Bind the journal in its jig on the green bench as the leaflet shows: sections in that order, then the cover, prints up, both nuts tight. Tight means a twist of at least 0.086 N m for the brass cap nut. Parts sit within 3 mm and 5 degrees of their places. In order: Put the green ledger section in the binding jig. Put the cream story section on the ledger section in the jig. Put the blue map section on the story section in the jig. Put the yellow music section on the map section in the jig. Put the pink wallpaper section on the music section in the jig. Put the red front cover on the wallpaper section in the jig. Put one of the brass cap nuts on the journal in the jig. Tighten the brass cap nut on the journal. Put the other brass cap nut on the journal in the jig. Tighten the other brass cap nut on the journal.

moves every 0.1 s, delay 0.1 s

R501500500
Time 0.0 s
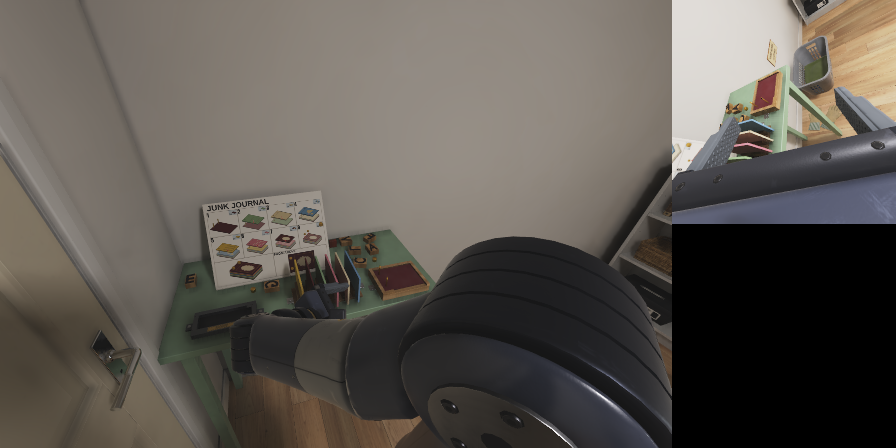C532 R515612346570542558546536419110e525533273

B501497500
B502489500
R501500501 B504477500
B507466500
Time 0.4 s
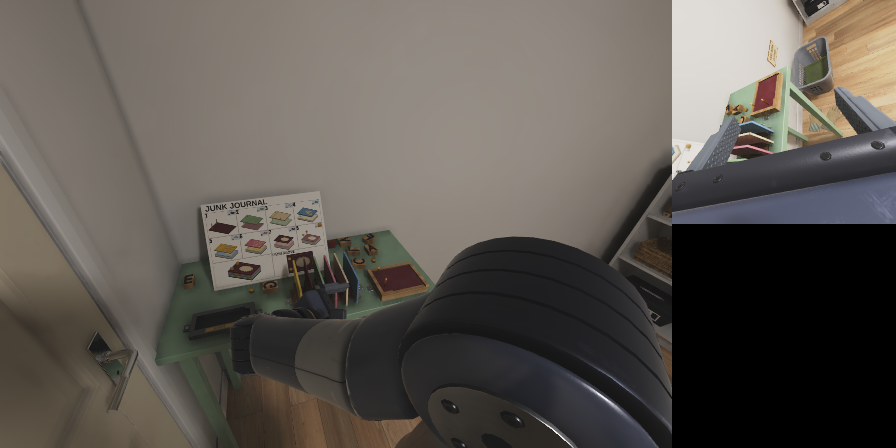C532 R515612347570542558546536419110e525533273

B509456500
B511448500
B512442500
B512439500
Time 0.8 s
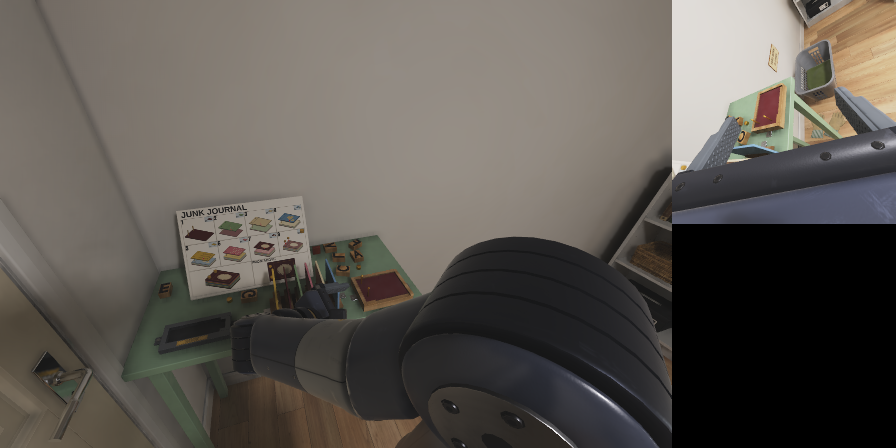C532 R515612347569542558546536419110e523533271

B513436500
B513437500
B512440500
B511444500
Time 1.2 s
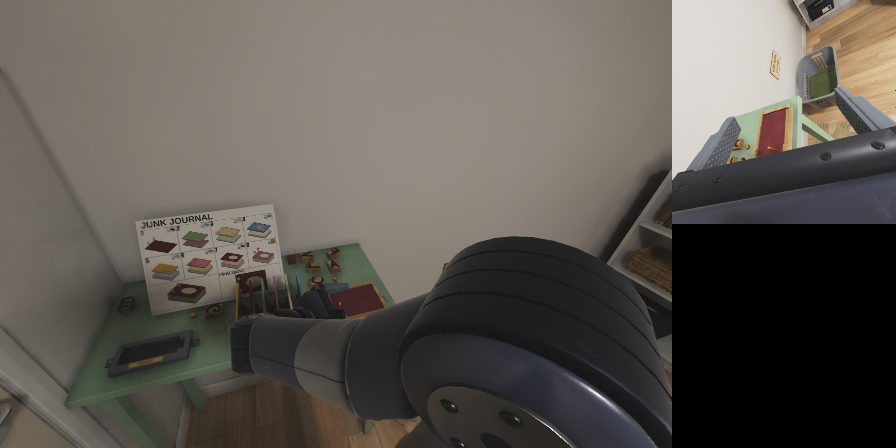C532 R515613346569542558546536419110e522533271

B510450500
B509459500
B507469500
B504479500
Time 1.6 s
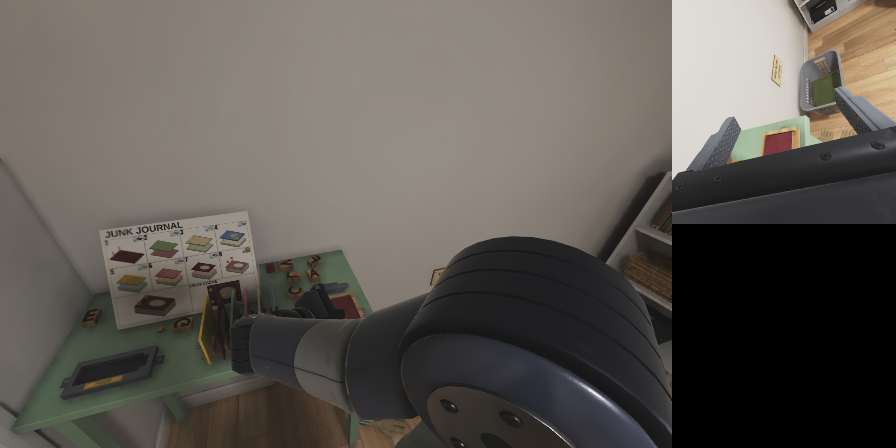C532 R515613346569542558546536419110e523533272

B501490500
hold
hold
hold
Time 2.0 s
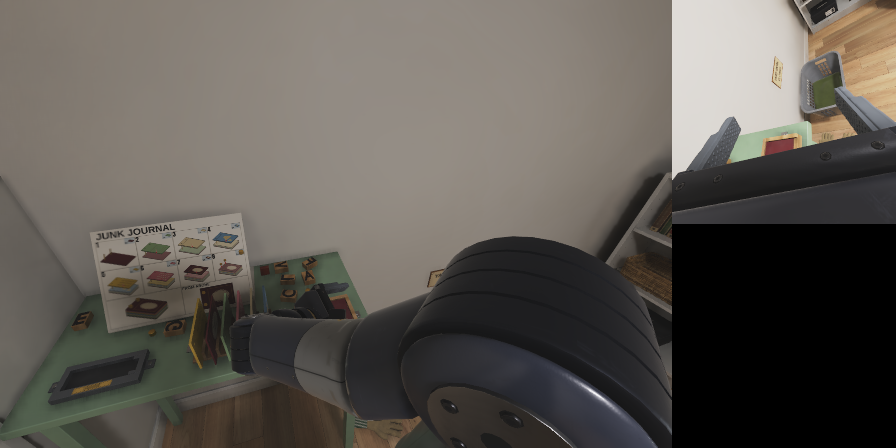C532 R515612346570542558546536419110e525533273

hold
R494501500501499503460
R484502500503497507460
R468504501506495513460
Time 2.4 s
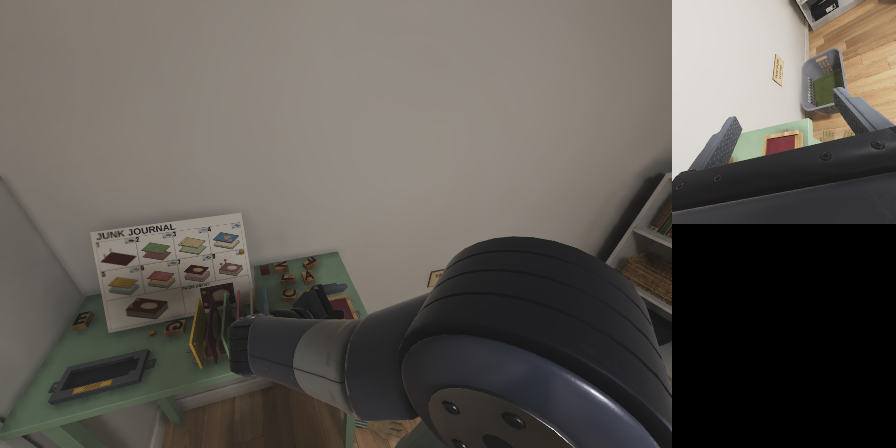C532 R513613346567543560546539420102e525533273

R455506501509494519460
R443508501510495525460
R435509501509497530460
R431512501507500534460
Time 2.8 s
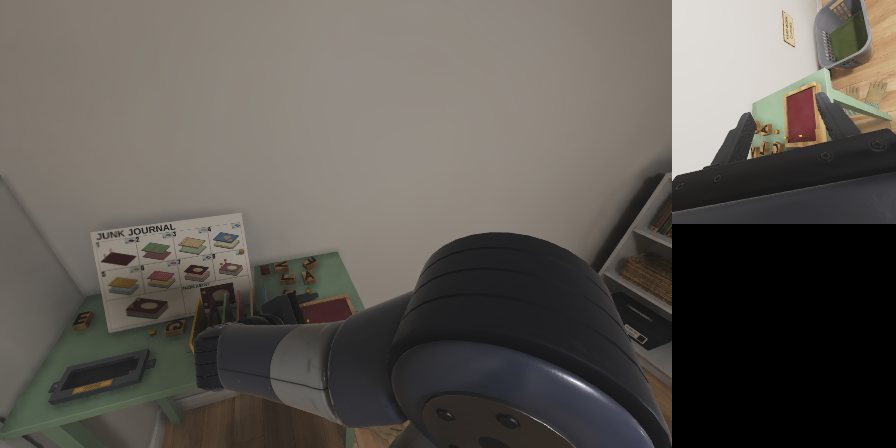C532 R491616347548552571536562430066e523533274

R432513500506504537464
R432515501504508540500
R432517502501512543500
R437519503498517544500
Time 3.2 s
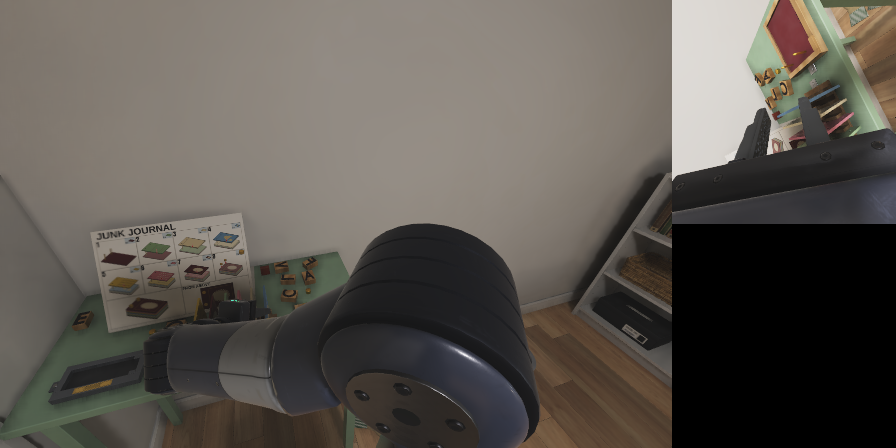C532 R461622347520566573489575435030e515534278

R443520503496521545500
R452521504493525545500
R462522506491527544500
R474521506490525538500
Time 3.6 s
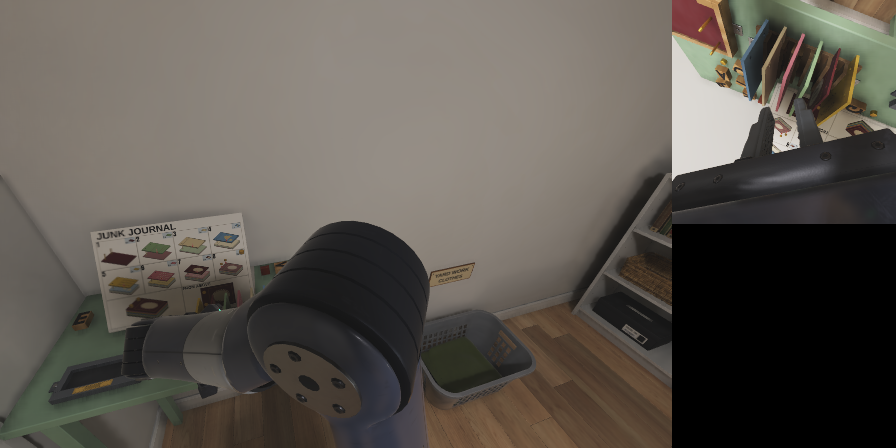C532 R438631348497576565427543447026e504536282

R484518506490523531500
R493512505492517521500
R498508503495510513500
R500504502498505506500
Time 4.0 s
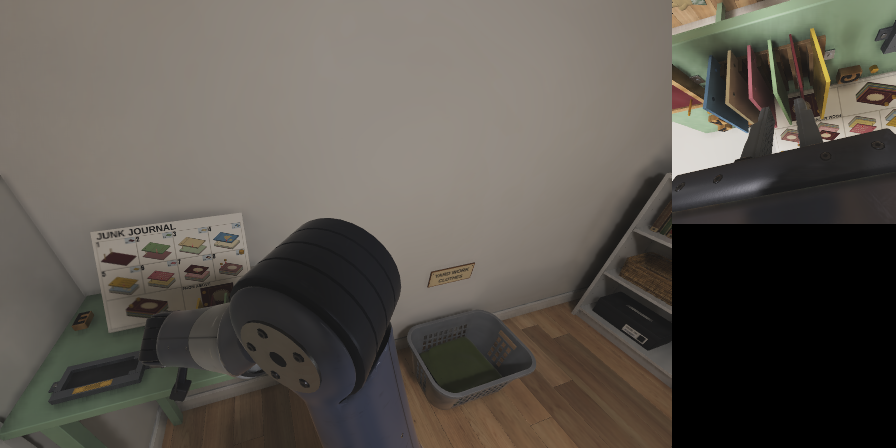C532 R432638351484580558404501471026e499538286

hold
R501499500
hold
hold
hold
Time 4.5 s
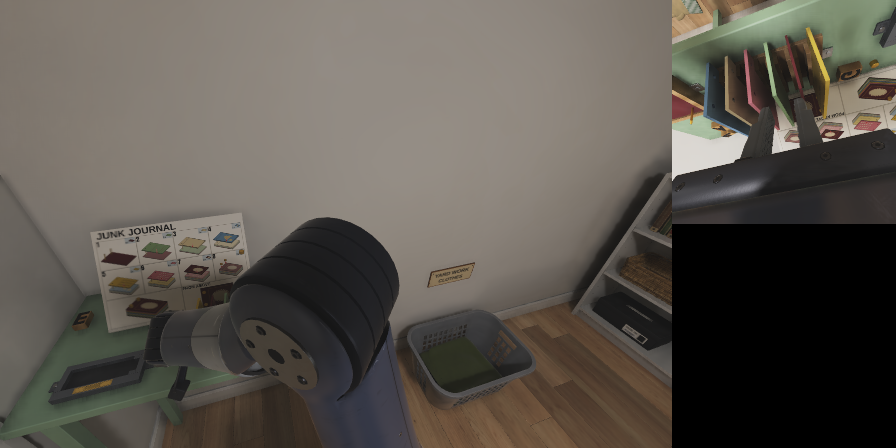C532 R431639351483580558404500472026e499538287

R502499500
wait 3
R502508506
R503517512499500500500
R503524516
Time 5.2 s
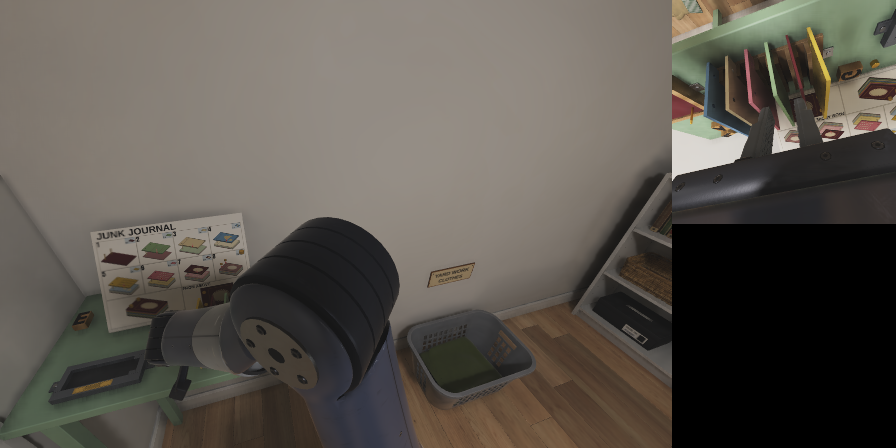C532 R432640352483580558404500472026e499538287

R503524517
R502520514500501500500
R500514510500501500474
R500506505500500500500
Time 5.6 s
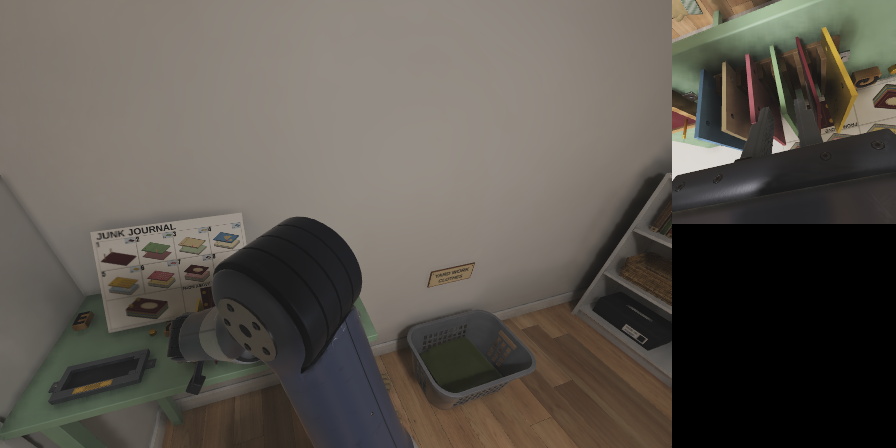C532 R433650358484581557404500473026e492542294

R501501501
hold
hold
hold
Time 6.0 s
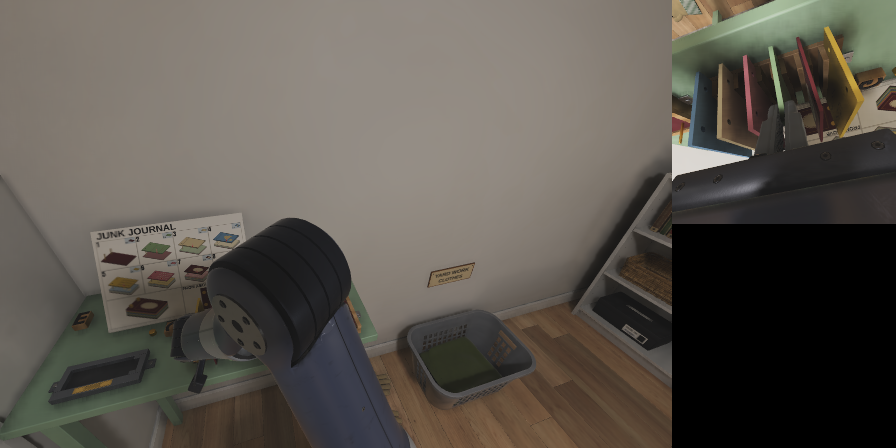C532 R432652360484580557404500473006e491543295

R502498500
R502489500
R502477500
R502463500
R502453500
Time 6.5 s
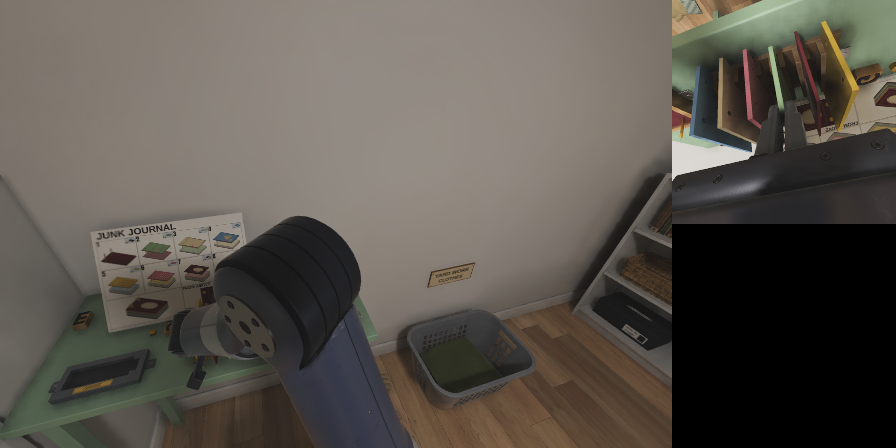C532 R432647360484581557404500473005e494541293

R503450500501500499500
R507453501502500496500
R521467503504500488500
R537482506507499479500
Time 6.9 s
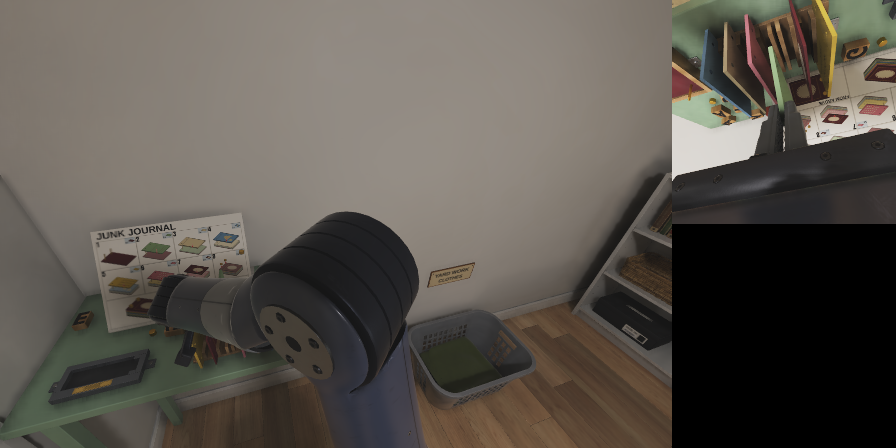C532 R434627360486580558404503473005e503537287

R552496509510499471500
R561504510511499465500
R562510510512500464500
R562513510512500465500
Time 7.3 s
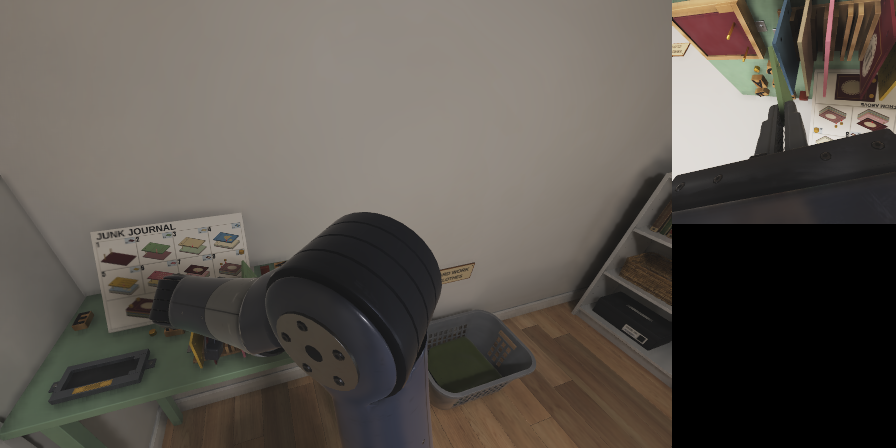C532 R454623363516572567414544474005e505536286

R559516510511499467500
R558519509510499468500
R554523508510499470500
R552527508509499472500
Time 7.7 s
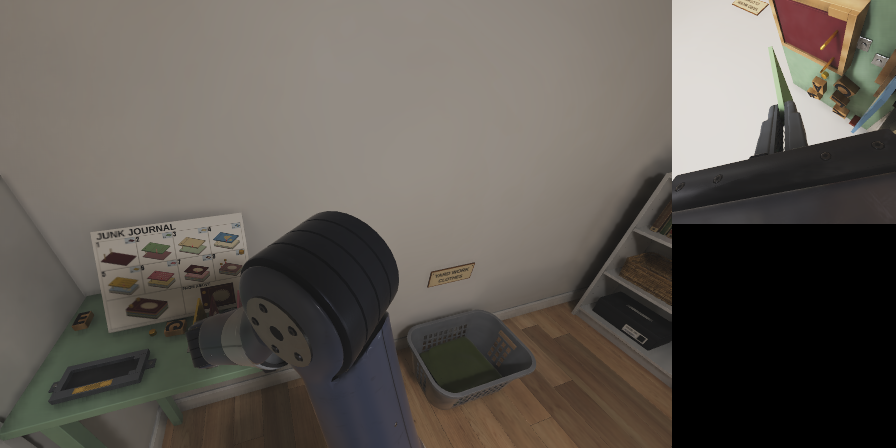C532 R480630367545544578447583484005e498539291

R551530508508499473500
R547531506508500476500
R538532505507500480500
R529534504505499485500
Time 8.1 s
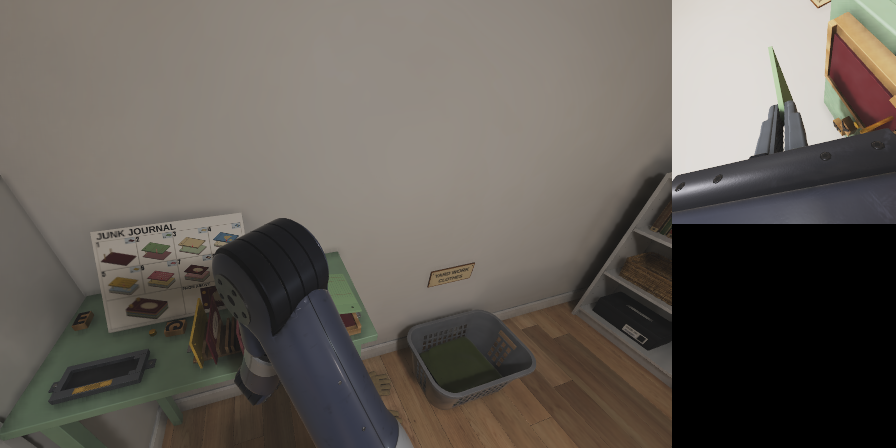C532 R501642371556513582484599495005e483552309

R518535501502499491500
R510534500501500496500
R504526500
R502517500500500500500
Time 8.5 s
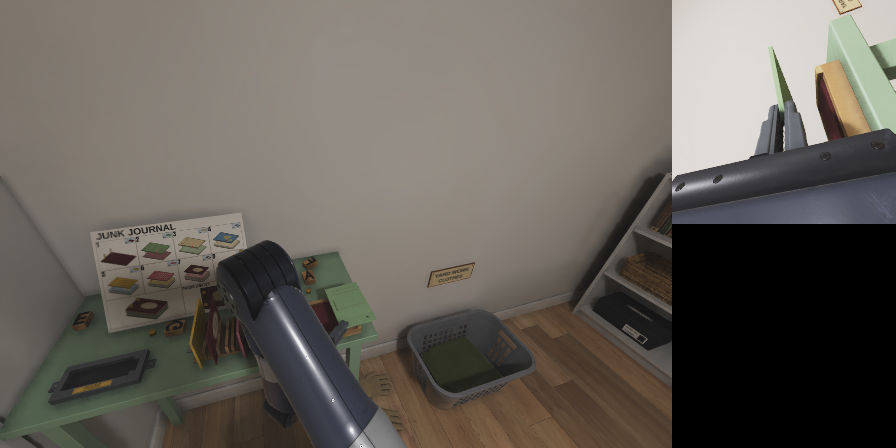C532 R509657372556500583499600500005e473572326

R501508499
hold
hold
hold
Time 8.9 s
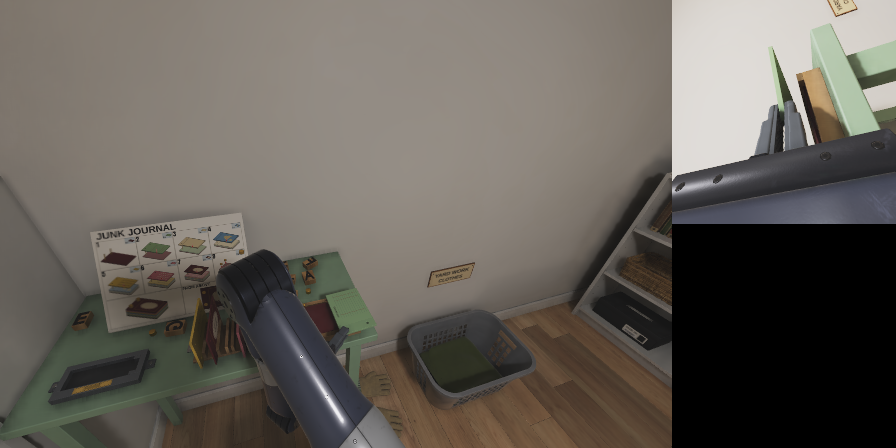C532 R509661372556501583500600500005e471577328

R500505500500500499500
R498511500
R499512500
R500509500500500500517
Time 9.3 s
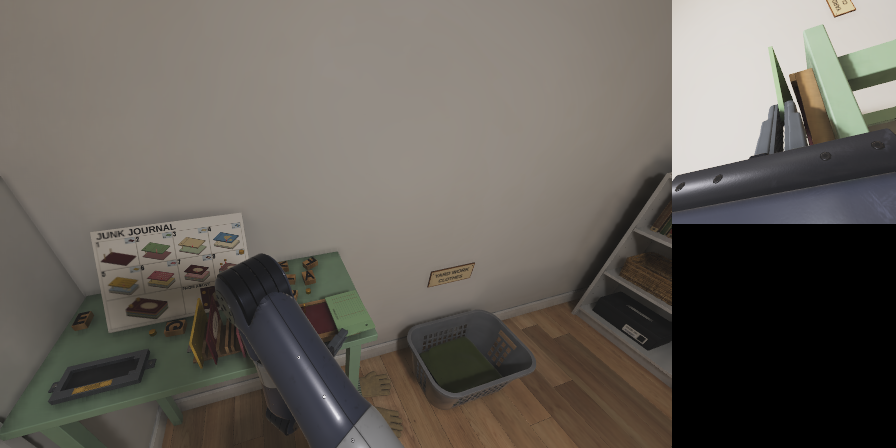C532 R509664372556500583501600500005e470580329

hold
R501501500
hold
R500500498
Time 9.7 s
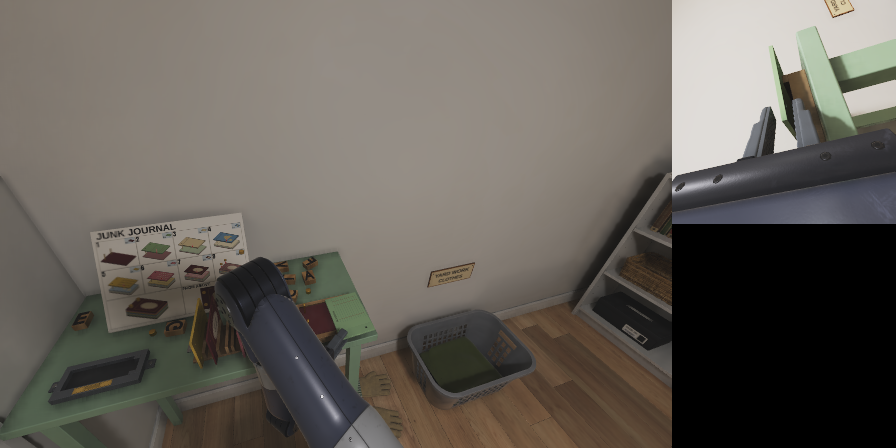C532 R509666372556500583501600500022e469582330

R495500490
R490498482499500501540
R489488482495502507540
R492479485490506514540
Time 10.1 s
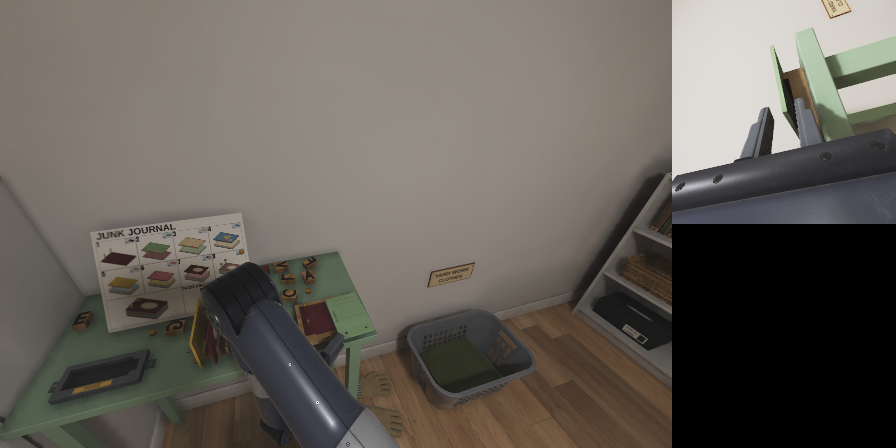C532 R506666367557503582499600498031e465582326

R499476493485509521540
R503477500481510525540
R509482508478511528540
R511487515477512530540
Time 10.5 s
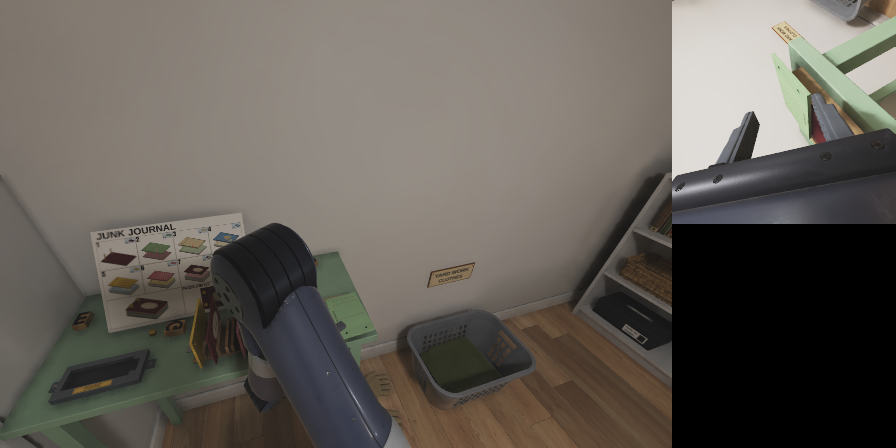C532 R505656365560540569466591477067e482554311

R513492521477512530538
R514497525477512530500
R513503525478511529500
R511508523479511529500
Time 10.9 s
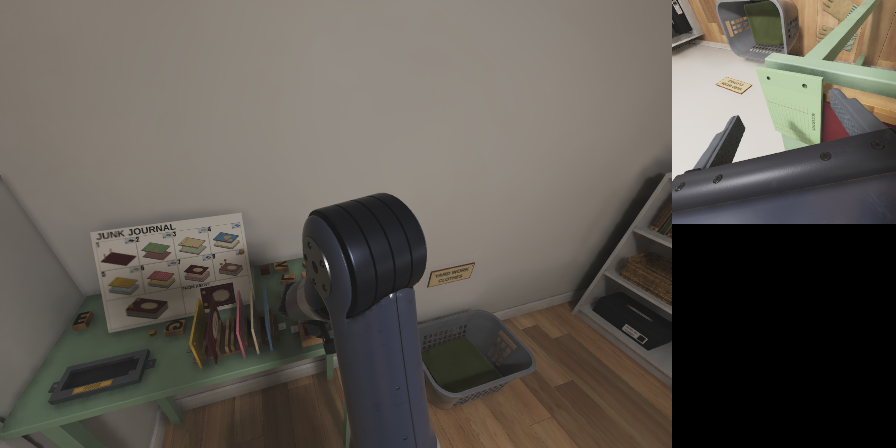C532 R511654374542583537425555462103e508540304

R508512519480510527500
R506513516481509526500
R504511511486507520500
R502508506491505512500
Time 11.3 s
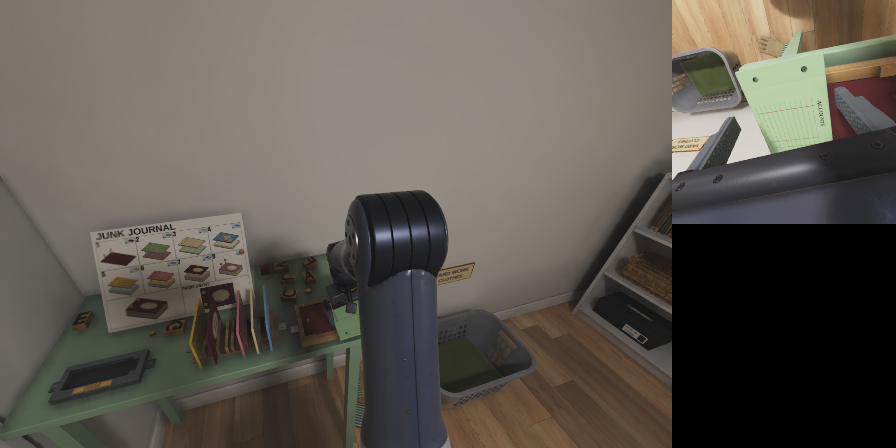C532 R514659382508599506407510465110e518543315

R500504502495502506500
hold
hold
hold
hold
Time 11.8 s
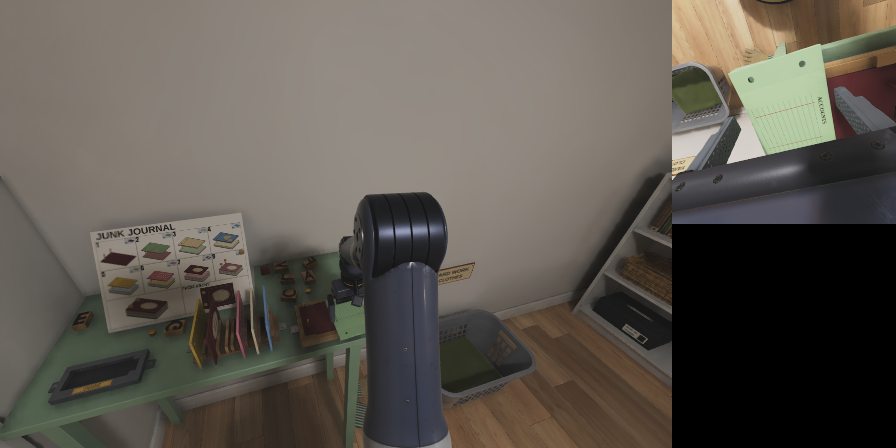C532 R514660384500600500405500468110e521546320

R500500499
R500500498
hold
hold
R501507498500501501500
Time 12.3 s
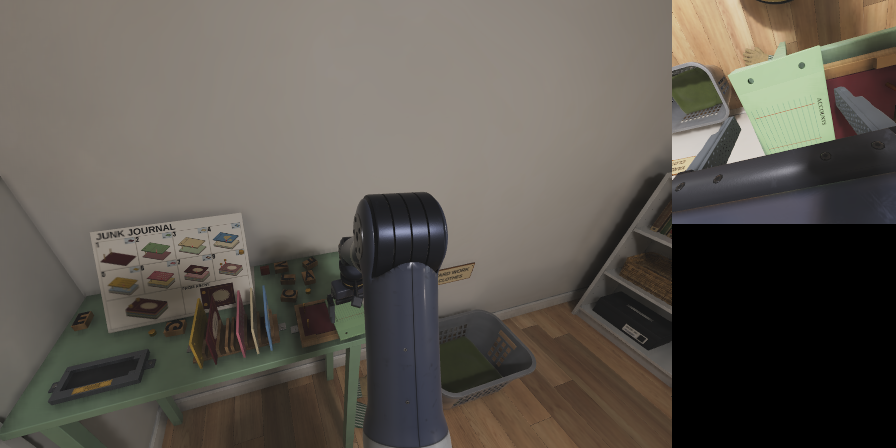C532 R514661383501600500405500468110e520546320

R501515497
R500516497
R500511499
R500506500
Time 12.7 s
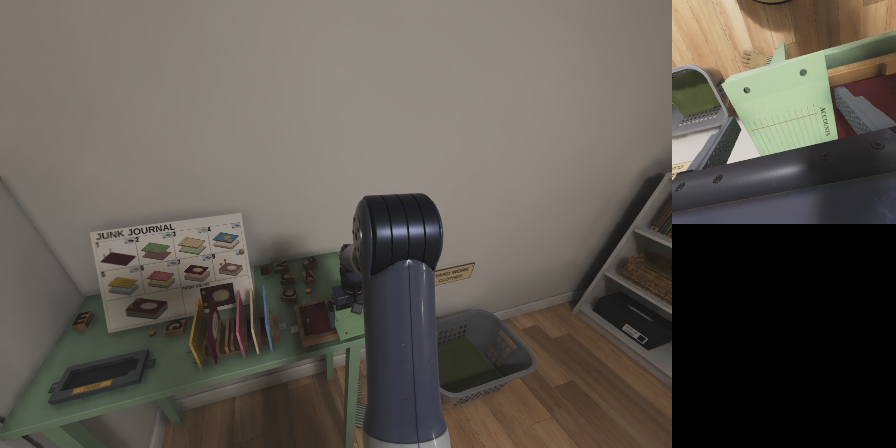C532 R514666382500600500405500468110e520548322

R501503499501500500482
hold
hold
R500499500
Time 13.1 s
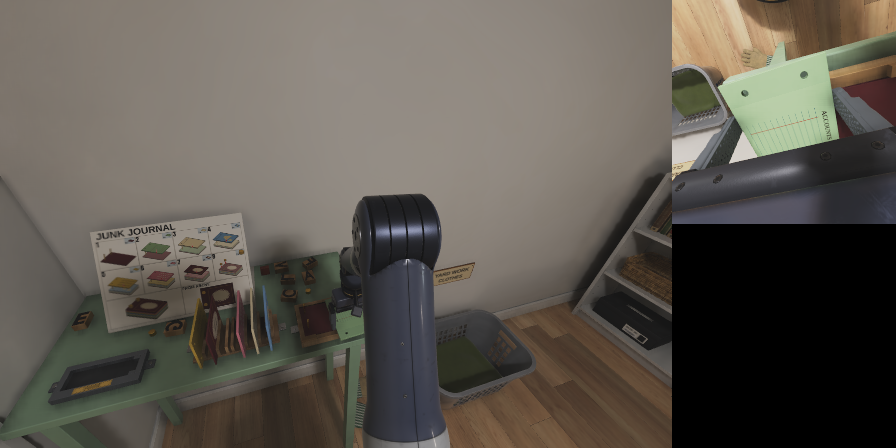C532 R514667382500600501405500468104e520548323

R500498500
R500493500
R500487500500502500500
R497480500500512500500
R492476501500523500500
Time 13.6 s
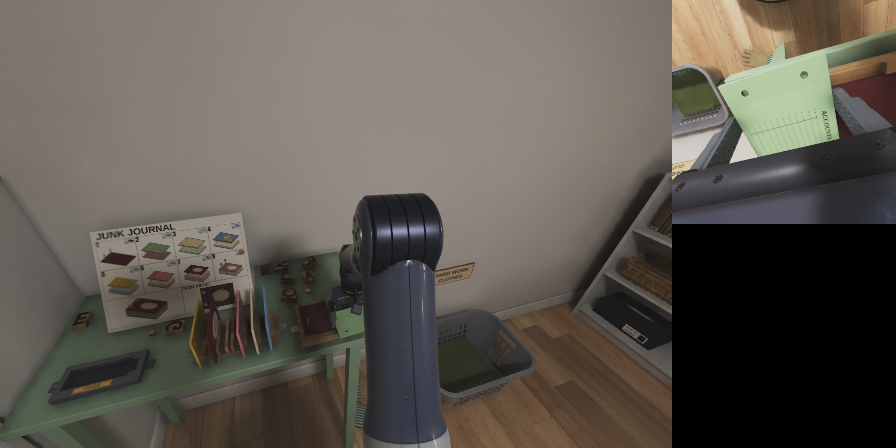C532 R514664383500600500404500472104e520546320

R488478502500533500500
R485484503499540501500
R483491504499543501500
R482496504500544500500
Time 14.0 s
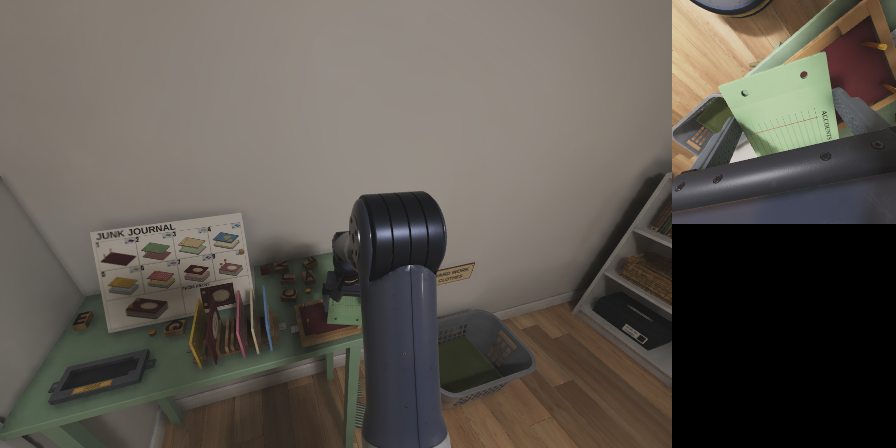C532 R509656384500600500401500516104e519545318

R481499504500545500500
R481500504500544501500
R482500505501543501500
R484500504501538501500
